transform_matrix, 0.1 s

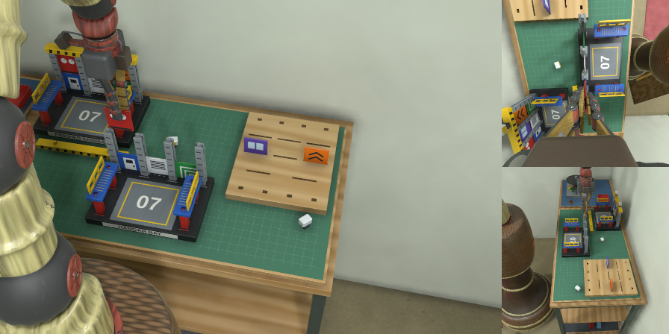R 545 73 229, 0 0 -100, -100 4 0, 3. Base. Camera -283 -338 1094, 64 10 -76, 16 -99 1
matrix: -0.040 -0.999 0.002 0.545 -0.999 0.040 -0.002 0.073 0.002 -0.002 -1.000 0.229; gripper: 0.003
base: 0.000 0.000 0.000

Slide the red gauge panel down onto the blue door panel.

matrix: -0.040 -0.999 0.002 0.545 -0.999 0.040 0.000 0.071 0.000 -0.002 -1.000 0.217; gripper: 0.000
